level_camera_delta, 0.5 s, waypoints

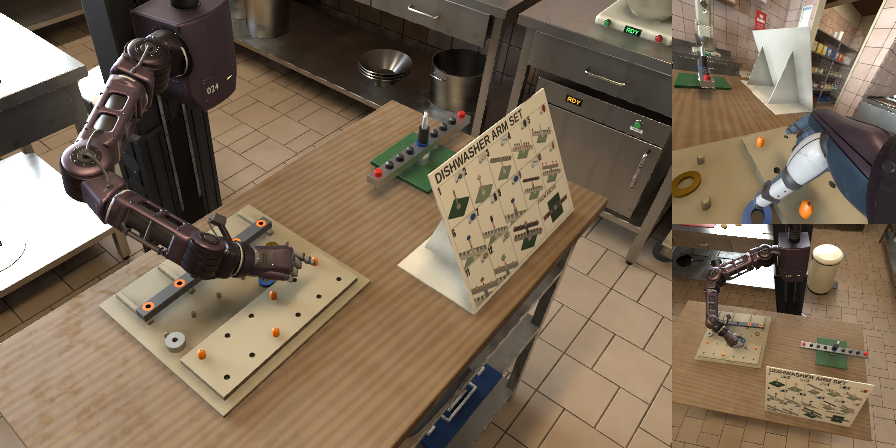R -81 849 798, 24 84 49, 97 -25 -6, 59, tips 12 -10 103, 12 87 105, 5 37 62, -8 34 55, -18 32 50. Base. Camera 913, 1 68 73, 100 -1 0

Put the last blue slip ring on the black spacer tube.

R501533499500500500500t500500500i500501500m500500500r500501499l500500500 B500500500
